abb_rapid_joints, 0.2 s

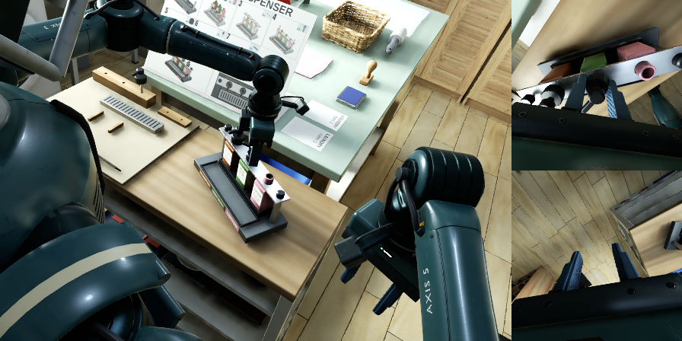R joints 102 76 -80 118 -77 108 -135, 359 -340 1076, 0 0 -100, 1 100 0, 46. L joints 90 14 -96 71 92 -84 -164, 535 47 928, 0 0 -100, -65 -76 0, 30. Torso joints 390. Base. Camera 5 -396 1536, 57 46 -69, 73 -66 16
T_ROB_R: MoveAbsJ [102.1,75.9,-80.0,117.8,-76.6,107.6,-135.2], vmax, fine, tool0;
T_ROB_R: g_MoveTo 45.8;
T_ROB_L: MoveAbsJ [90.3,14.4,-96.2,71.4,92.2,-84.2,-163.8], vmax, fine, tool0;
T_ROB_L: g_MoveTo 29.9;
Set_torso [390.1];
Set_base [0.0,0.0,0.0];

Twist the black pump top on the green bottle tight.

T_ROB_R: MoveAbsJ [102.0,75.9,-80.0,117.8,-76.7,107.6,-135.2], vmax, fine, tool0;
T_ROB_L: MoveAbsJ [90.2,14.1,-96.1,70.8,92.2,-84.4,-167.2], vmax, fine, tool0;
T_ROB_L: g_MoveTo 0.0;
